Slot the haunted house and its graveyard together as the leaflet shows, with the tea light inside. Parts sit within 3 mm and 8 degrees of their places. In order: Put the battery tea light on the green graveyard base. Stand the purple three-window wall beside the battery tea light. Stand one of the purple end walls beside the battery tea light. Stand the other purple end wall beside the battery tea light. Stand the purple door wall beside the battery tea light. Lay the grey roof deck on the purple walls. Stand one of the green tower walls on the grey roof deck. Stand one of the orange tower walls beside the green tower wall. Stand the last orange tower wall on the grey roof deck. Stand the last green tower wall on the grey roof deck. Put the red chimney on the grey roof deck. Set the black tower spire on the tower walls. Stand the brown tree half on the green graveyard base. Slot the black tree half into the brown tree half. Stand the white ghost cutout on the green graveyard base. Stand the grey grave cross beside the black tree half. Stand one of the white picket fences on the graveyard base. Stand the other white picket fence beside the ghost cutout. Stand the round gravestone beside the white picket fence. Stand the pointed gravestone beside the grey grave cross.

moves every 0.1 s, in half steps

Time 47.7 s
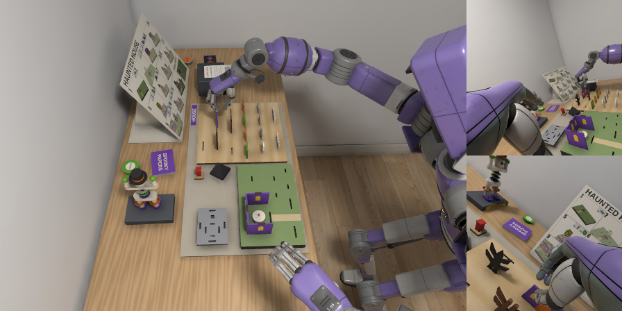C552 R490695458494600499401494485014t515532624i524561625m506561625r490540566e589663469 L536666307490582557568547444096t515512623i521394624m504394625r487393622e620666241

R476518569502528501500
R482520547502520501500
R488516528502512501500
R495508511
R499502502
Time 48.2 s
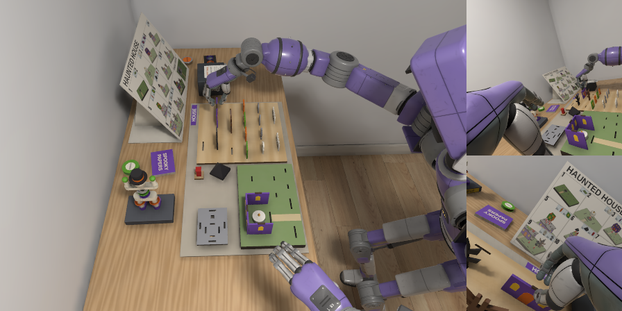C552 R487699467494600500400494498014t515532624i524561625m506561625r490540566e587664467 L536666307490582557568547444096t515512623i521394624m504394625r487393622e620666241

R500500500500500500500
hold
R500500500
R500510500
R500526500e503504504
R498532499t500504500i500496500m500495500
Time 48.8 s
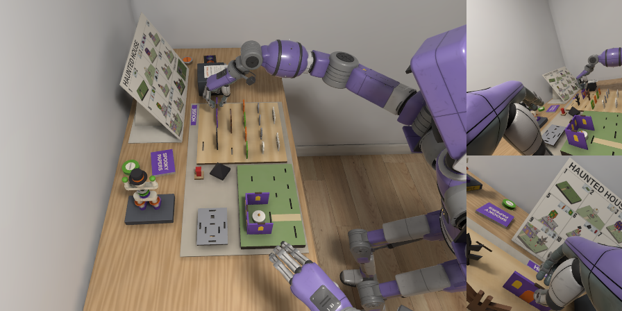C552 R487702467494600500400494498014t515532624i524561625m506561625r490540566e587665467 L536666307490582557568547444096t515512623i521394624m504394625r487393622e620665241

R498524499
R500514500t500504500i500496500m500495500
R500506500t500504500i500496500m500495500
Ri500496500m500495500
Rt500504500i500495500m500495500
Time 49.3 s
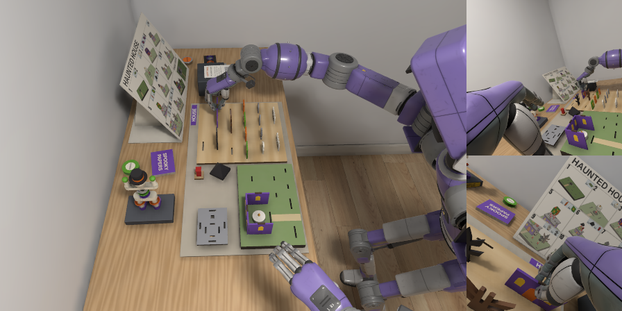C552 R486705467494600500400494498002t515537624i524555625m506554626r490540566e587666467 L536666307490582557568547444096t515512623i521394624m504394625r487393622e620665241

Rt500501500i500499500m500498499
Rt501506498i499499499m500497498r500500499
Rt501512496i499497498m499495497r500500497
Rt501514495i499495498m499494497
Rt501512496r500500497
Rt501512496i499494498m500493496r500500497
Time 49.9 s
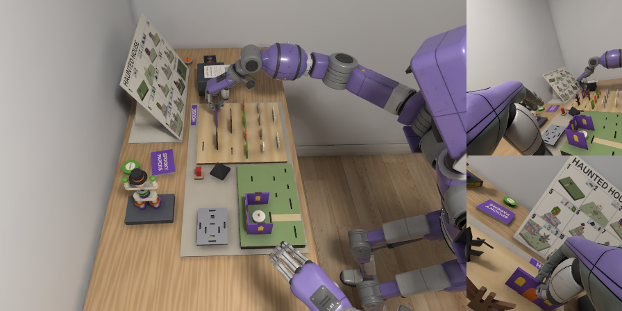C552 R486705467494600500400494498000t515539624i524554625m506553626r490540563e587666467 L536666307490582557568547444096t515512623i521394624m504394625r487393622e620665241

hold
Rr500500497
R500488500
R500466500r500501497
R504440493
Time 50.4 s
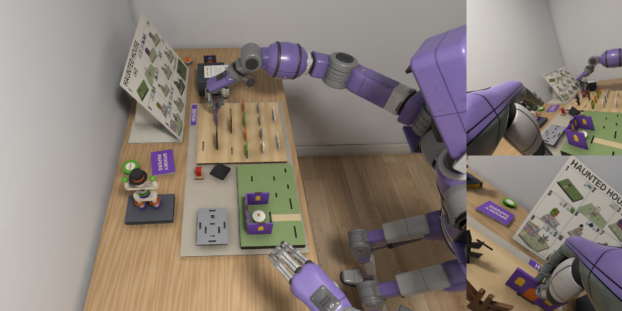C552 R486702467494600500400494498000t515539624i524553625m507553625r490540558e587665467 L536666307490582557568547444096t515512623i521394624m504394625r487393622e620665241

R511416483
R525416464r500501499
R541430438
R550452420e533478528
R555470411r500501499e531482523
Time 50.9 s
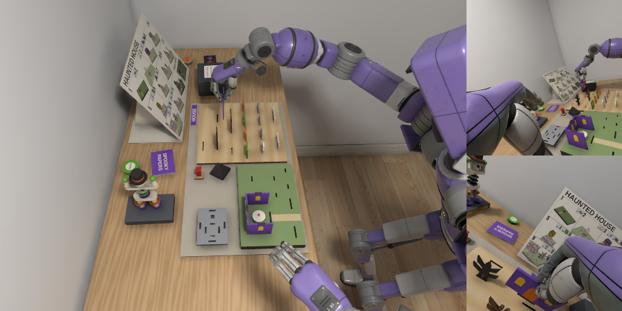C552 R494683455493600500400493498000t515539624i524553625m507553625r490542557e592658471 L536666307490582557568547444096t515512623i521394624m504394625r487393622e620665241

R560480405
R561490403
R559494402
R557500403
R556502400
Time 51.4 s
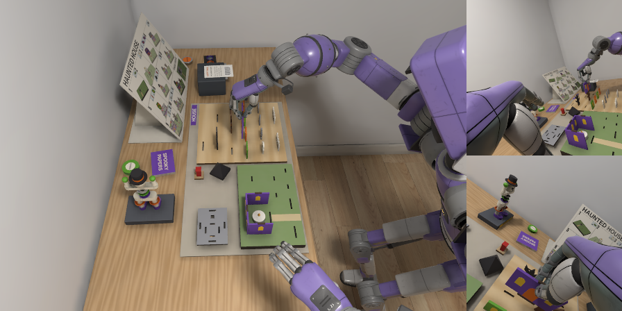C552 R510680430493600500400493498000t515539624i524553625m507553625r490543556e595656474 L536666307490582557568547444096t515512623i521394624m504394625r487393622e620666241

R553506401e487486486
R553510401
R553512401
R551516400
R548518401
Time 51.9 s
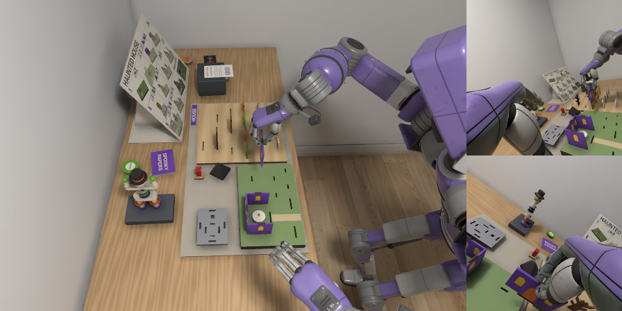C552 R524683404494600500400494498000t515539624i524553625m507553625r490543556e589653468 L536666307490582557568547444096t515512623i521394624m504394625r487393622e620665241

R547520400e460488455
R544522397e455486443
R538526396e452488432
R532532395
R518534404
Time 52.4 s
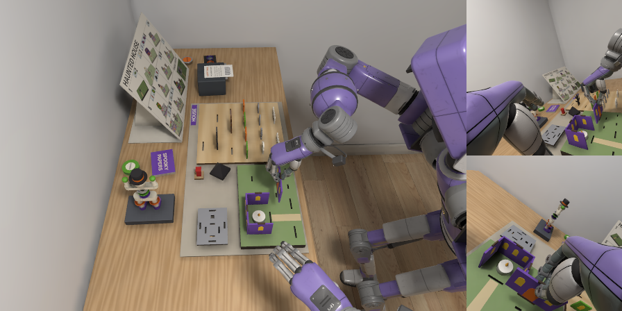C552 R535689377494600500400494498000t515539624i524553625m507553625r490543556e577651452 L536666307490582557568547444096t515512623i521394624m504394625r487393622e620665241

R500538412
R485538434
R472530459
R472518484t502513495m499494497
hold
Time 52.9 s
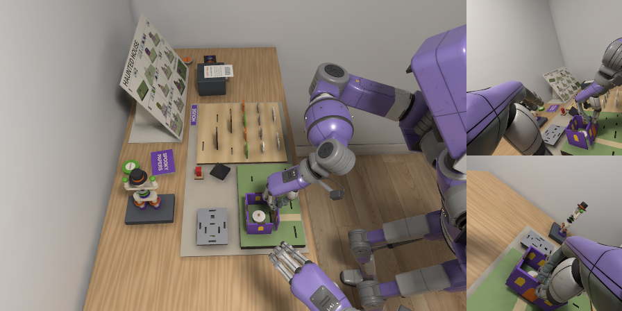C552 R531698362494600500400494498000t515539624i524553625m507553625r490543556e570655438 L536666307490582557568547444096t515512623i521394624m504394625r487393622e620665241

hold
hold
R497502501
R493504501498496499500e502500505
R490506502496494498500e503500511
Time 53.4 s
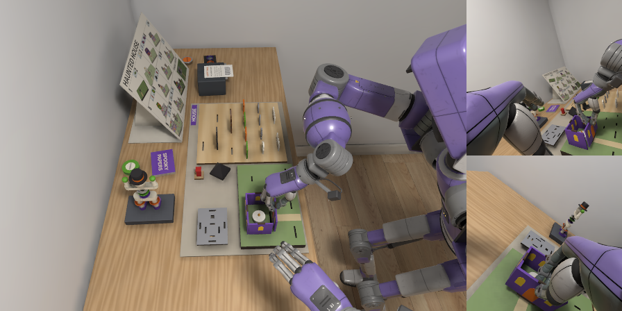C552 R530698362495600500400494497000t516539624i524553625m507553625r490543556e570656438 L536666307490582557568547444096t515512623i521394624m504394625r487393622e620665241

R489504503496494500500
R492504503497496501500
R496506500
R498506499
R500506500
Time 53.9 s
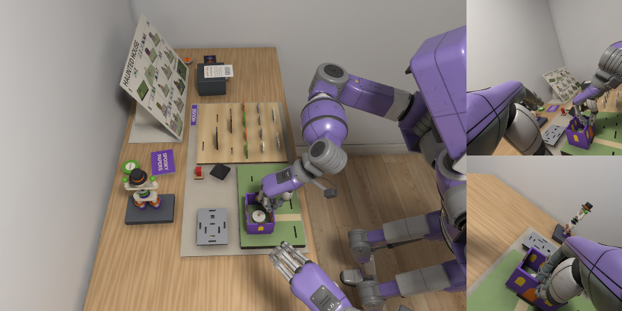C552 R528700362495600498400494494000t516539624i524553625m507553625r490543556e571656440 L536666307490582557568547444096t515512623i521394624m504394625r487393622e620666241

R500506500
R500506500
R500506500
R500508500
R500508500
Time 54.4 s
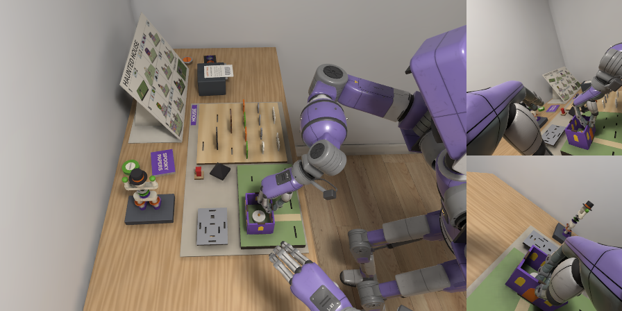C552 R528701362495600497400494494000t516539624i524553625m507553625r490543556e571658440 L536666307490582557568547444096t515512623i521394624m504394625r487393622e620666241

hold
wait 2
Rt500506498i499497499m500497499
Rt499500500i500499500m500499500
Rt500499500i500501500m500501500
Rt500499500i500502500m500502500
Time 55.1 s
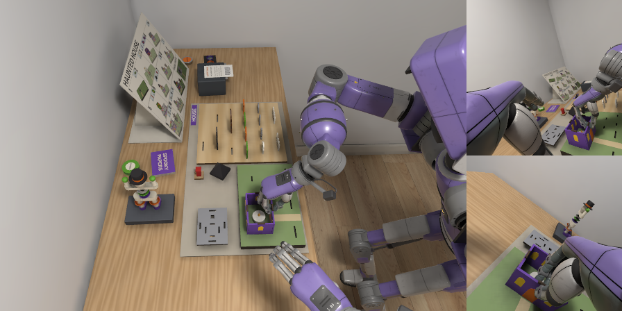C552 R528702362495600497400494494003t515537624i524554625m507554626r490543556e571658440 L536666307490582557568547444096t515512623i521394624m504394625r487393622e620666241

Rt500499500i500503500m500503500
Rt500498500i500503500m500503500
Rt500496500i500505500m500506500r500499504
Rt500497500r500498506
Rr500498508
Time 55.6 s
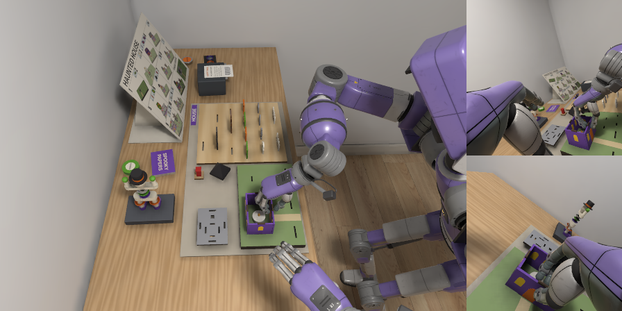C552 R528702362495600497400494494012t515533624i524560625m507561626r490541560e571658440 L536666307490582557568547444096t515512623i521394624m504394625r487393622e620666241

hold
R500490500r500500504
R500474500r500500502
R492452498
R478436495501500498500
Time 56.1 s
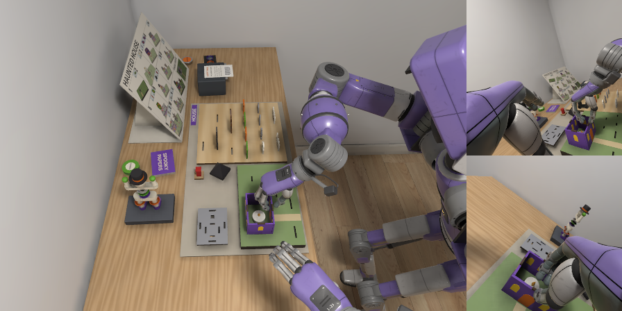C552 R527695362495600497400494494013t515533624i524561625m507561626r490540566e571656439 L536666307490582557568547444096t515512623i521394624m504394625r487393622e620666241

R454436492t500494500i500505500m500505500e498464474
R429454488502502496500t500489500i500511500m500511500
R412480487t500484500i500516500m500515500
R406502486501502498500t500483500i500517500m500517500
R407520488501502498500t500482500i500517500m500517500
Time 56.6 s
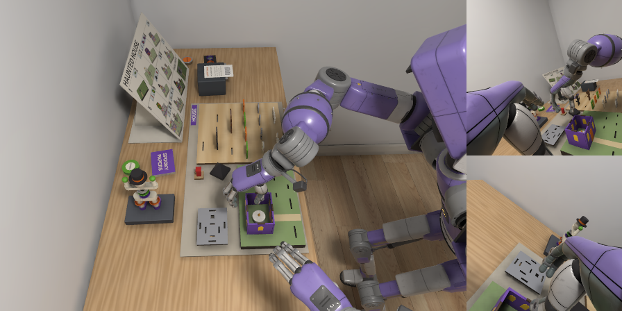C552 R507688359498600499400498495050t515515625i524579625m507580626r490540566e568651429 L536666307490582557568547444096t515512623i521394624m504394625r487393622e620665241

R410534487t500482500i500517500m500517500
R419552487500502500500t500482500i500517500m499517500e488526440
R427566489502502501500t500484499i500515500m499516500e492532442
R444574491503502499500e495540448
R462574494t500495499i500505499m500505499e497538462
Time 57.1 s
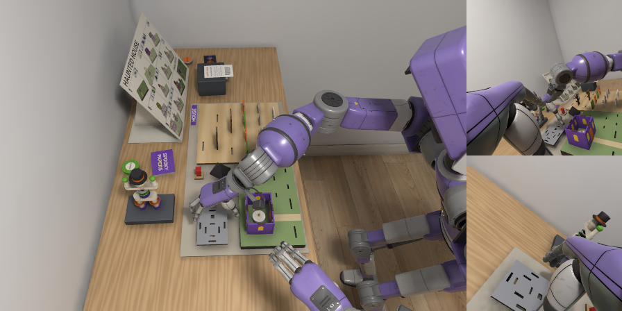C552 R490701356500600500400500497096t515491624i524603625m506603626r490540566e566659413 L536666307490582557568547444096t515512623i521394624m504394625r487393622e620666241

R477566497
R489554499
R496534500
R498514499500500500500
hold
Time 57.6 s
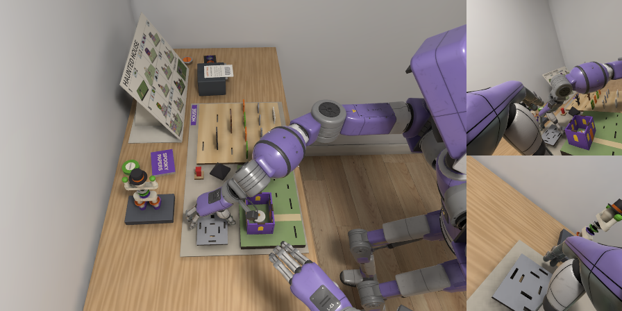C552 R486712356500600500400500497096t515489624i524604625m506604625r490540566e565665409 L536666307490582557568547444096t515512623i521394624m504394625r487393622e620665241

hold
R500500500
R499504502
R499512502499500502500
R499520502
R500520500
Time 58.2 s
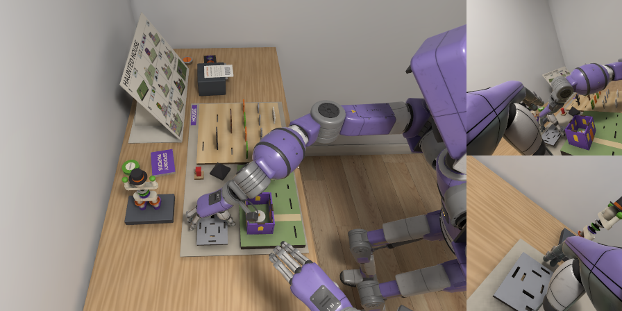C552 R486715356500600500400500497096t515489624i524604625m506604625r490540566e565666410 L536666307490582557568547444096t515512623i521394624m504394625r487393622e620665241

R500512500
R500506500
hold
hold
Rt500504501i500493501m500495500
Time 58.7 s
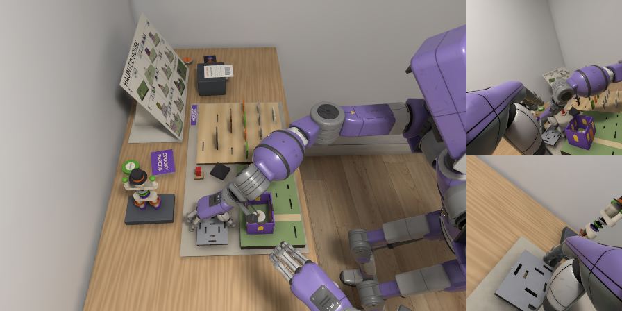C552 R486716356500600500400500497096t515489624i524604625m506604625r490540566e565667410 L536666307490582557568547444096t515512623i521394624m504394625r487393622e620665241

hold
Rt500507500i500494500m500495500
Rt500505500i500496500m500495500
Rt500504500i500496500m500495500
Rt500501500i500498500m500495500
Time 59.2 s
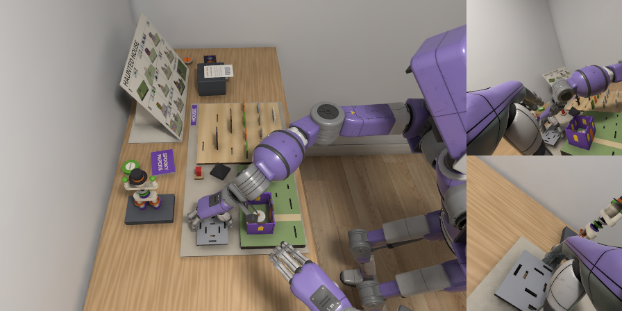C552 R486716356500600500400500497084t515496624i524595625m506596625r490540566e565667410 L536666307490582557568547444096t515512623i521394624m504394625r487393622e620665241

Ri500501500m500495500
Rt500507501i500498500m500498500
Rt500513501i499495500m500496500r500500498
Rt500518501i499492501m500494500r500500497
Rm500493500
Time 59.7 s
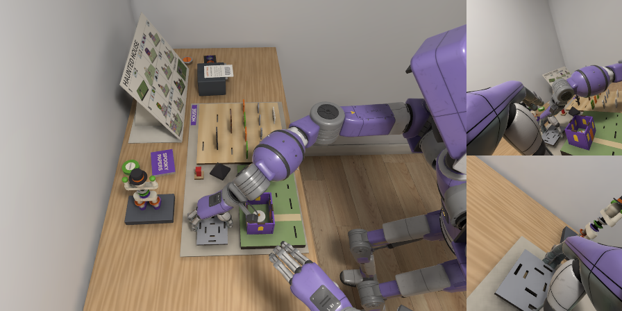C552 R486716356500600500400500497081t515499624i524595625m506595625r490540563e565667410 L536666307490582557568547444096t515512623i521394624m504394625r487393622e620665241

Rt500516501i500491501m500491500r500500497
R500488500r500500497
R500466500
R506440501r500501497
R516418504
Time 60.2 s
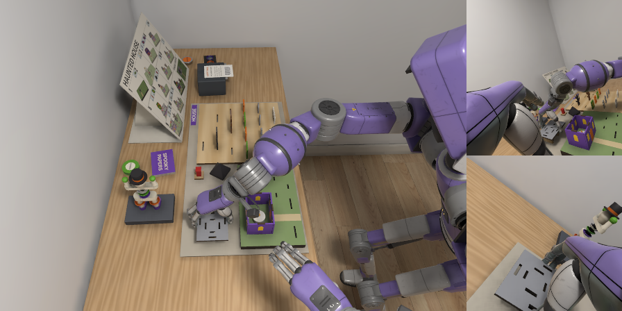C552 R487708356500600500400500497081t515499624i524594625m506595625r490541559e565664410 L536666307490582557568547444096t515512623i521394624m504394625r487393622e620665241

R535410507e503446533
R556418509r500501498
R577438512
R595460517
R598488519r500501499e513486567
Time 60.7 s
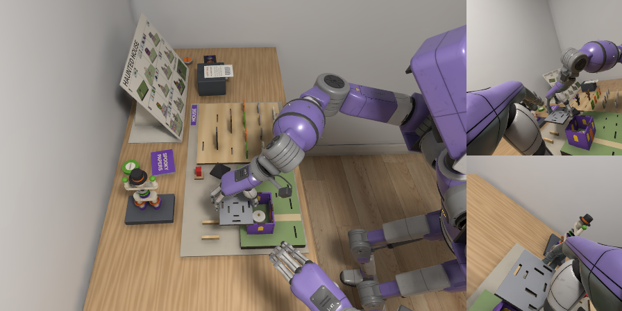C552 R505691359499600500400499497081t515499624i524594625m506595625r490542557e567654424 L536666307490582557568547444096t515512623i521394624m504394625r487393622e620666241

R593508516e512492556
R573524511
R550532508
R527528505
R511516501
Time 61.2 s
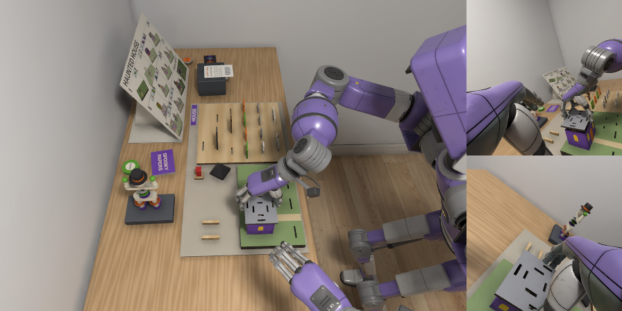C552 R520697362499600500400499497081t515499624i524594625m506595625r490543556e569655435 L536666307490582557568547444096t515512623i521394624m504394625r487393622e620666241

hold
hold
hold
R500502500
R500504500501502498500
R500506500
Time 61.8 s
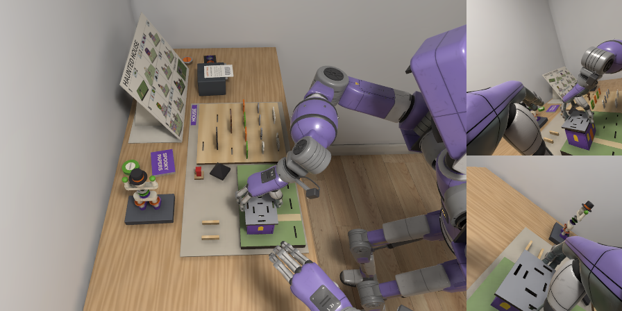C552 R520697362500600500400500498081t515499624i524594625m506595625r490543556e569655434 L536666307490582557568547444096t515512623i521394624m504394625r487393622e620666241

R498506499
R500506500
R500506500
R500506500
R500506500
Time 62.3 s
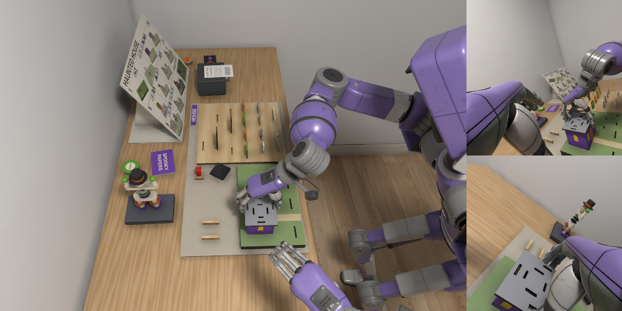C552 R520699362500600500400500498081t515499624i524594625m506595625r490543556e569656434 L536666307490582557568547444096t515512623i521394624m504394625r487393622e620666241

R500506500
hold
R500502500
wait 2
Rt501512501i499494501m500494500
Rt500504500i500498500m500498500
Rt500499500i500501500m500501500
Rt500499500i500501500m500501500
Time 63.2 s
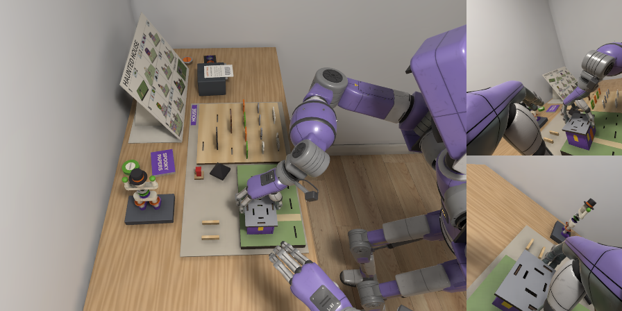C552 R520700362500600500400500498083t515497624i524595625m506595625r490543556e569656434 L536666307490582557568547444096t515512623i521394624m504394625r487393622e620666241

Rt500499500i500502500m500502500
Rt500498500i500502500m500503500
Rt500495500i500505500m500506500r500499501
Rt500495500r500499505
Ri500504500r500499505
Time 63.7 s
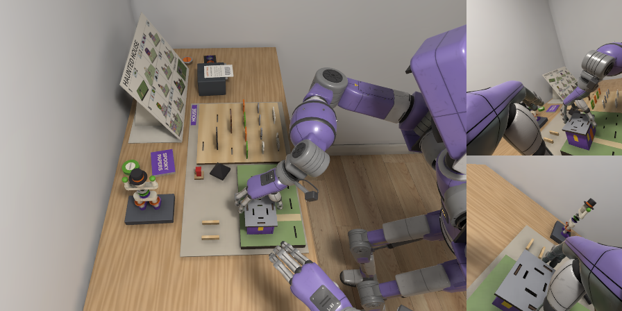C552 R520700362500600500400500498095t515491624i524601625m506601625r490542558e569656434 L536666307490582557568547444096t515512623i521394624m504394625r487393622e620666241

Rr500499505
Rm500501500r500499505
R499488502r500499504
R498476508t500504500i499498500m500497500r500499503
R499472524499500502500t500509500i499492500m500491500
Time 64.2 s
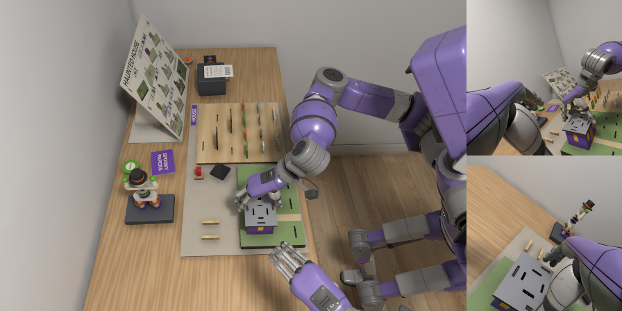C552 R519697362500600500400500498095t515492624i524602625m506602625r490540565e569655435 L536666307490582557568547444096t515512623i521394624m504394625r487393622e620666241

R497476541t500513500i500489500m500488500
R495480558501500503500t500512500i500489500m500488500e516490547
R492482568501500503500t500513500i500489500m500488500e526490558
R493488571t500513500i500489500m500488500
R491494574499500502500t500513500i500489500m500488500
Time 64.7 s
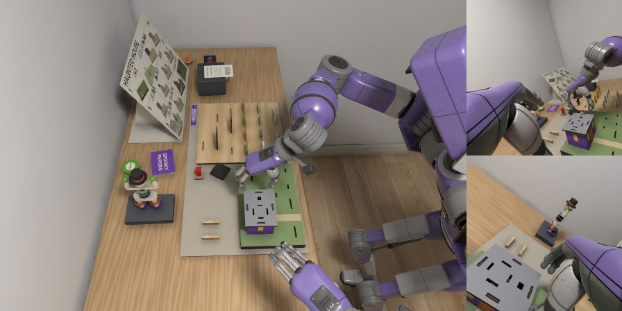C552 R518693375498600500400498498061t515509624i523586626m506585625r490540566e574654447 L536666307490582557568547444096t515512623i521394624m504394625r487393622e620666241

R491496574t500511500i500489500m500488500
R493498575501500503500t500509500i500488500m500488500
R494500573501500503500t500509500i500487500m500488500e533506550
R491504574500500504500t500509500i500487500m500490500e537506550
R493506575t500509500i500494500m500495500e538508549
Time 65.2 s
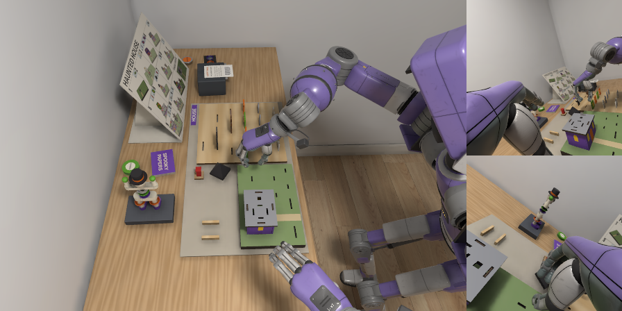C552 R516692395496600500400496497026t515526624i524567626m506566625r490540566e583656461 L536666307490582557568547444096t515512623i521394624m504394625r487393622e620665241

R494510573501500503500t500504500i500496500m500497500e536510543
R492512572500500504500t500501500m500499500
R492516572t500503499i500496499m500496499
R492520568t500501500i500499500m500499500
R493526562499502502500t500501500
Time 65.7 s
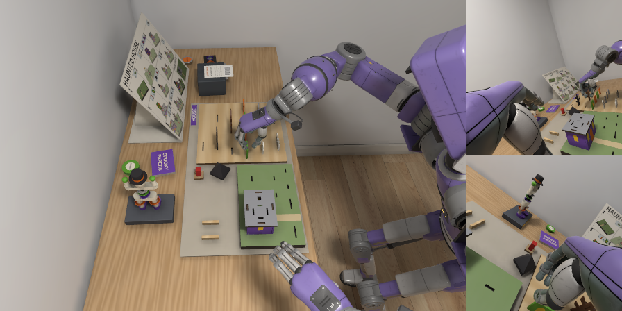C552 R514695414493600500400493497012t515533624i524560625m506560625r490540566e593660472 L536666307490582557568547444096t515512623i521394624m504394625r487393622e620666241

R495530549i500501500
R497532537501500503500
R498530521
R500524509
R501514503
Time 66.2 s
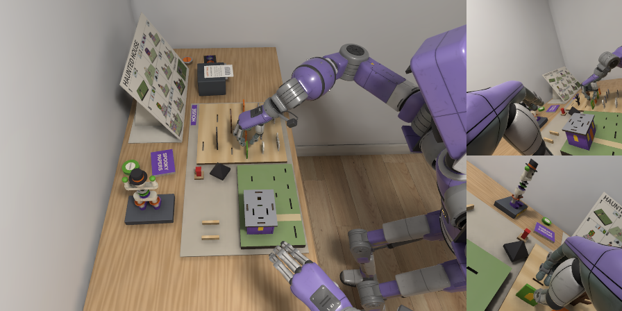C552 R513703424491600500400491498013t515533624i524560625m506560625r490540566e597664476 L536666307490582557568547444096t515512623i521394624m504394625r487393622e620666241

R500506500
hold
hold
R499510502
R499520502t500503500i500497500m500497500
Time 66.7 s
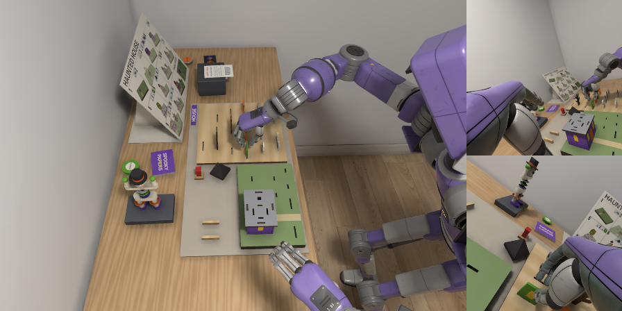C552 R513705424491600500400491498013t515533624i524560625m506560625r490540566e597665476 L536666307490582557568547444096t515512623i521394624m504394625r487393622e620666241

R499522502t500505500i500495500m500495500
R500518500498500499500t500505500i500495500m500495500e500500500
R500510500t500505500i500495500m500495500
R500504500t500504500i500495500m500495500
Rt500501500i500498500m500499500
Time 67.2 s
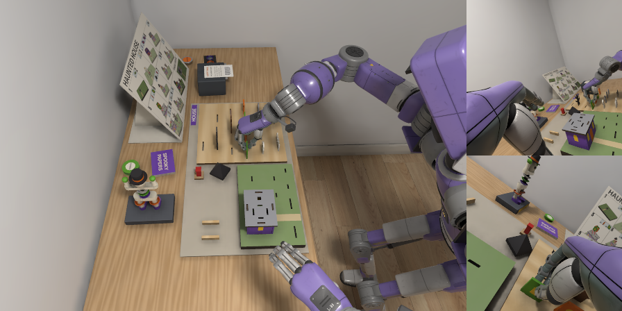C552 R513708424491600499400491498002t515538625i524554626m506554626r490540566e598665476 L536666307490582557568547444096t515512623i521394624m504394625r487393622e620666241

Rt500506498i499498499m500498498r500500499
Rt501511496i499496498m500496497r500500497
Rt501513495i499495497m500495497
Rr500500497
Rt501512496i498493498m499493497r500500497
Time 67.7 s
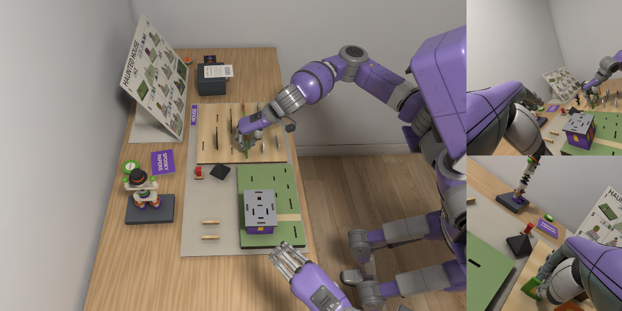C552 R513709424492600499400492498000t515540624i524554625m507554625r490540563e598665476 L536666307490582557568547444096t515512623i521394624m504394625r487393622e620666241

Ri498493498
Rr500500497
hold
R500496500r500501497
R501478498
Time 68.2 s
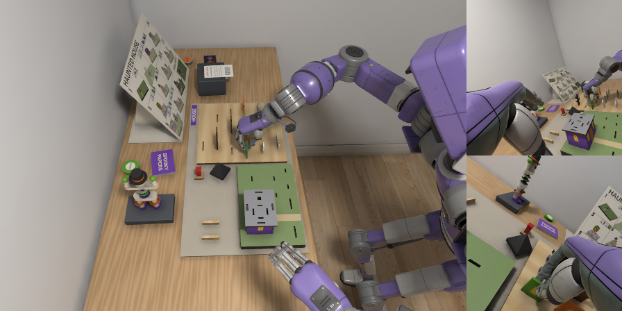C552 R513708424492600499400492498000t515539624i524554625m506553625r490540558e598665476 L536666307490582557568547444096t515512623i521394624m504394625r487393622e620666241

R502456492
R506438467t501513495r500501499
R510432440
R513438417e460464464
R515450404r500501499
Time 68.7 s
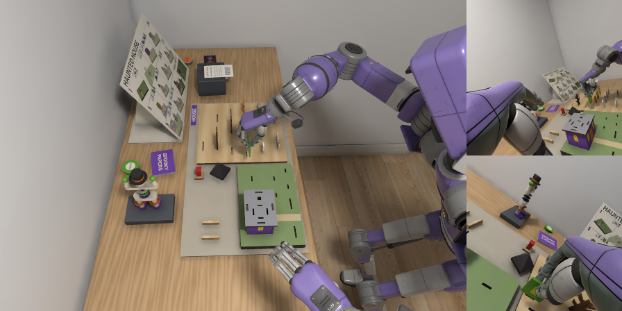C552 R515694413491600499400491498000t515539624i524554625m506553625r490542557e592659471 L536666307490582557568547444096t515512623i521394624m504394625r487393622e620666241

R518460399500502500500
R519468397
R518472395e452472435
R518478395e454468427
R519482393
